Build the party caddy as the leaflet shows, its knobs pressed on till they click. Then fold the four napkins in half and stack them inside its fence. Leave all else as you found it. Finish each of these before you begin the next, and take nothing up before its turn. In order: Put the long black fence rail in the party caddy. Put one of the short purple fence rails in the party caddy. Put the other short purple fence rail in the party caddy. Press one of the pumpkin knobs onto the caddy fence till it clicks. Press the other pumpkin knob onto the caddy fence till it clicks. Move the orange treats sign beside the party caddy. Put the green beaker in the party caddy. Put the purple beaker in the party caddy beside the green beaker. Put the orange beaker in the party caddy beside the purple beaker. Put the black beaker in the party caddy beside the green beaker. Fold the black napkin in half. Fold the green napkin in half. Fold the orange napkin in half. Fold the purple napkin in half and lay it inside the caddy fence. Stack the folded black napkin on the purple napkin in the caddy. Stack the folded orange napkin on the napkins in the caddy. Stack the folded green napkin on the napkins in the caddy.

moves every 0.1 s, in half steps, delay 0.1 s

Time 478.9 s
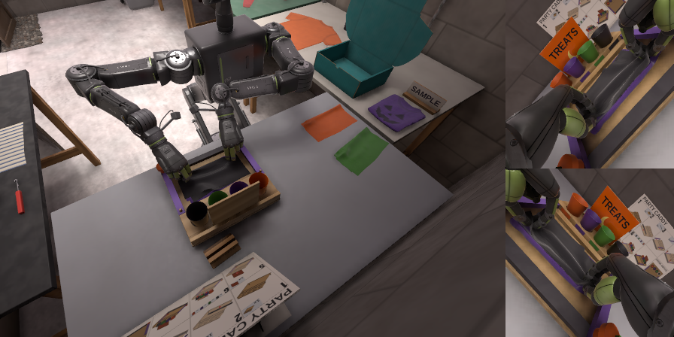C556 R441669362508599488572486432000t516543622i523557625m506556624r490543556l478542551e358621427 L479671385507599488476514596000t517456621i523442624m506442624r490457556l478458551e544622439

hold
R501496502 Lt499495499
Rt500503499i500497499m500499500r500499502l500499501 L501496502t499500500i499501500m500501500r500501502l500501501
Rt499494501i500503500m500504501r500499504l501497503 Lt499509502i500496501m500496501r500501504l500501503
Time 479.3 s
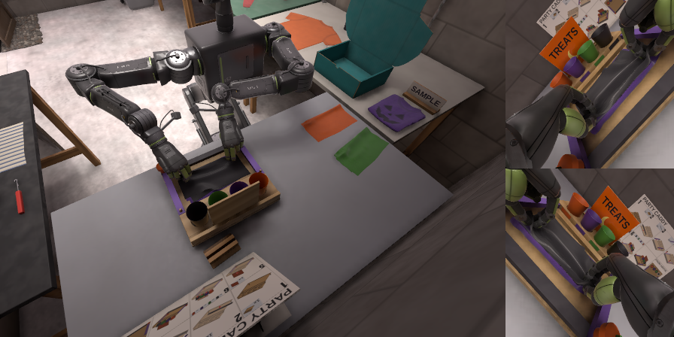C556 R441669362507599487572486432000t516543622i523557625m506556624r490543556l478542551e358621427 L479671385507599488476513596000t517456621i524442624m506441624r490457556l478458551e544622439

Rt499487502i500507500m500508501r500498508l501498507 Lt498515502i500493501m500493501r500503507l501503506
R503496501t499486502i500507500m500508501 Lt499514502r500502507l501502507
Rt499491501m500505501l500500504 L500496500m500496501r500501505
R503496501t500497500r500500502l500500502 Lr500500502
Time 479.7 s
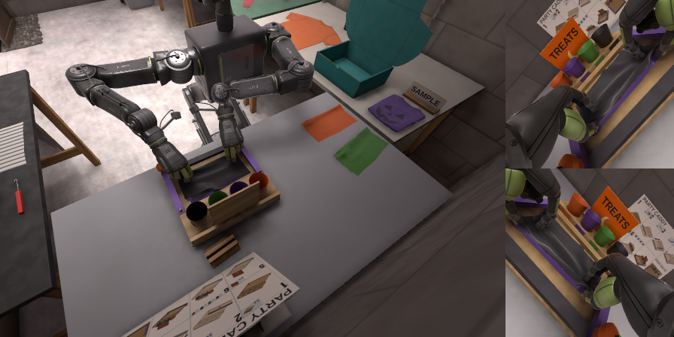C556 R441669362507599487572486432018t515531624i523563625m506564625r490540564l479539558e358621427 L479671385507599488476514596020t515470624i523435625m506435625r490460564l479461558e544622439

R501494502r500500502 L501496502r500500502
R500494504 L500494504
R497494508 L497492508
R495492512 L496492513
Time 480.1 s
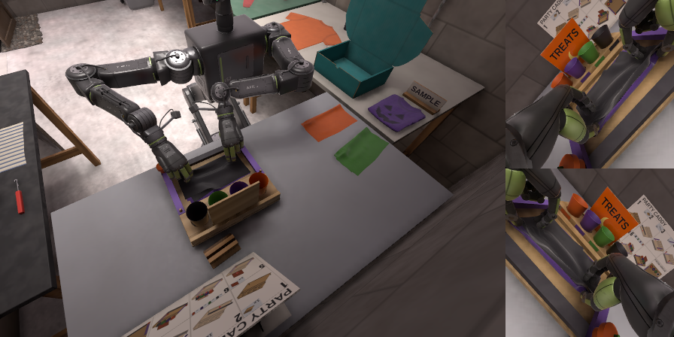C556 R441669362507599487572486432020t515529624i523564625m506565625r490540566l478539559e358621428 L479670385507599488476514596022t515472624i523435625m506434625r490460566l479461559e544622439

R494490514 L492492515
R492490515 L492492515
R490492516 L493494517
R491494518 L491496518
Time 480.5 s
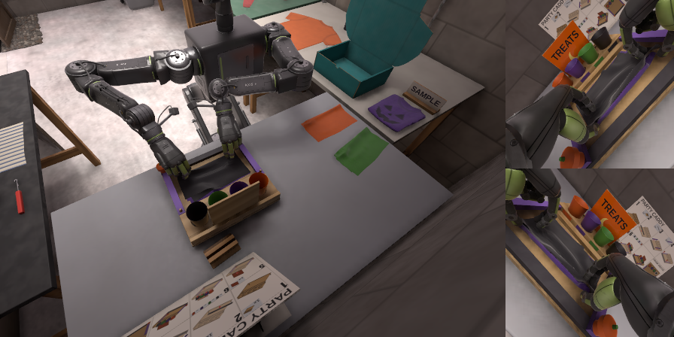C556 R439667365507599487572486432020t515529624i523564625m506565625r490540566l478539559e357619431 L478669388507599488476514596022t515472624i523435625m506434625r490460566l479461559e544621438

R493496517 L491496518
R492498515 L492496515
R494498514 L494498514
R496494513 L493496513
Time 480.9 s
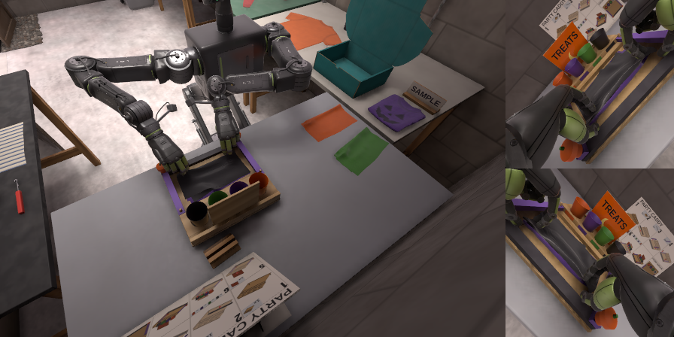C556 R437667368507599487572486432020t515529624i523564625m506565625r490540566l478539559e356618435 L475668392507599488476514596022t515472624i523435625m506434625r490460566l479461559e542621438

R498488510 L496490509
R499478503 L502478504
R504470495 L505470497e499468503
R510464488 L508464489e498450505
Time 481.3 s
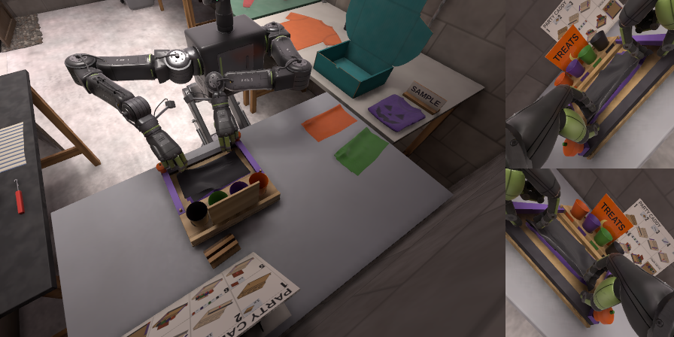C556 R436664370507599487572486432020t515529624i523564625m506565625r490540566l478539559e355617438 L475666393507599488476514596022t515472624i523435625m506434625r490460566l479461559e542620438

R513462482 L511460483e501458506
R515464477 L516462478e507478505
R516466478 L518466477e505474506
R511478486 L511478486e500478504
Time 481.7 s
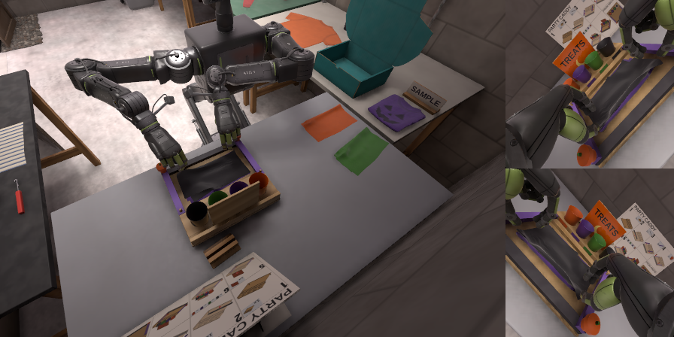C556 R439656365507599487572486432020t515529624i523564625m506565625r490540566l478539559e356619432 L477658389507599488476513596022t515472624i523435625m506434625r490460566l479461559e543612439

R504492495 Le496488502
hold
hold
hold
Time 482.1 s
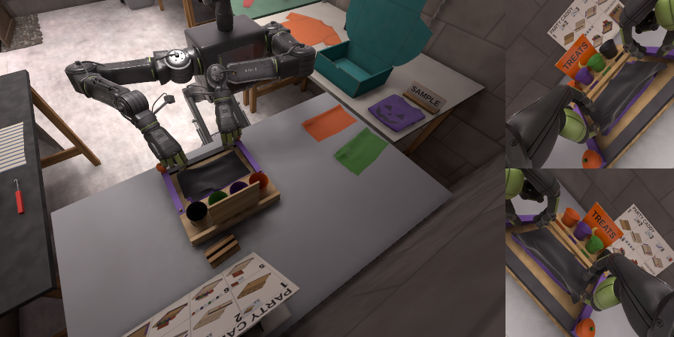C556 R439654364507599487572486432020t515529624i523564625m506565625r490540566l478539559e357620430 L478656388507599488476514596022t515472624i523435625m506434625r490460566l479461559e543609440

hold
L503500501
R503500501
L502500499
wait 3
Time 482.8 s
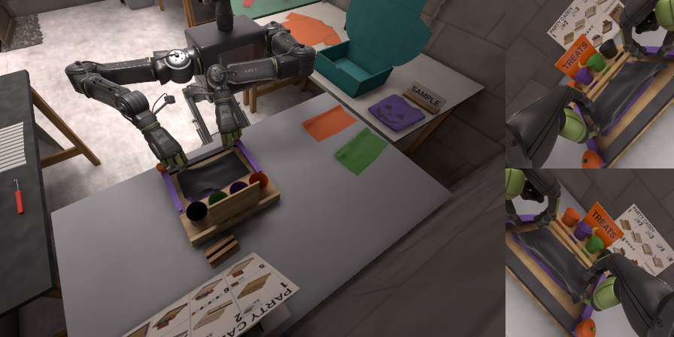C556 R439655364507599487572486432020t515529624i523564625m506565625r490540566l478539559e357620430 L478656387507599488476513596022t515472624i523435625m506434625r490460566l479461559e543609440

R503500496503502501500t500502499m500498499
R504504491506502503500t500507498i500497499m500496498r500500498l501500499
R510512484511502508500t500502500i500499500m500498500r500499500l501500500 L501498502
R512518476516502510500t500506499i500498499m500498499r500500499l500500499
R515522472519504510500t501509498i499496499m500496499r500500497l500500497
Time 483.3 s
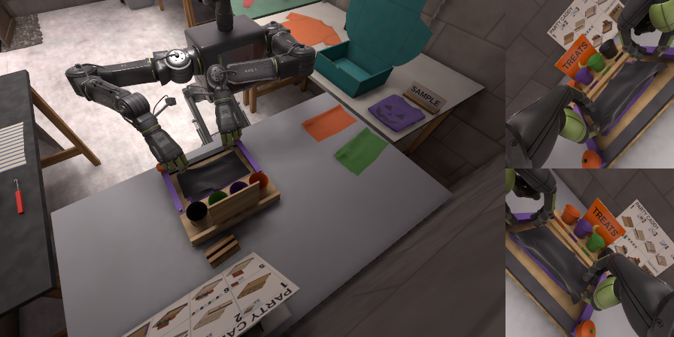C556 R440656362505600492572491431013t515534623i523563625m506562624r490540565l479539559e359621425 L478656387507599488476514596022t515472624i523435625m506434625r490460566l479461559e543609440

R514522470519504510500t500497501i500501501m500502501r500500501l500500501
R513522473517504511500
R513524477514502511500t499492502r500500502l500500502
R509522482508502507500m500501500r500500501l500500501
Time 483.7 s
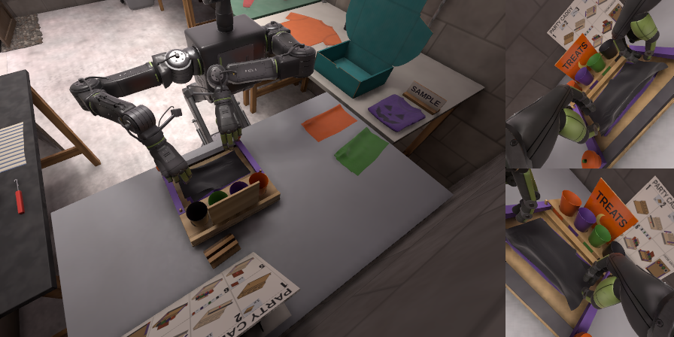C556 R443661356497600506570507429013t515534624i523563625m506562625r490540565l479539559e366625413 L478656387507599488476513596022t515472624i523435625m506434625r490460566l479461559e543609440

R505520488
R503518492
R503518496500500500500
R504514498
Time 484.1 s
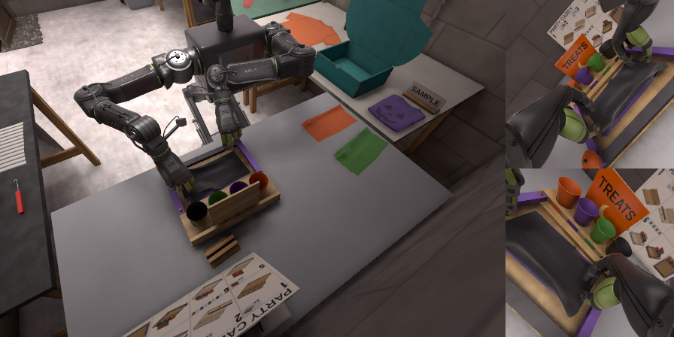C556 R444666353494599510569512429017t515531624i523563626m506563625r490540566l478539560e369627409 L478656387507599488476513596022t515472624i523435625m506434625r490460566l479461559e543609440

R502512499
R501508502
R499504503
R501500502
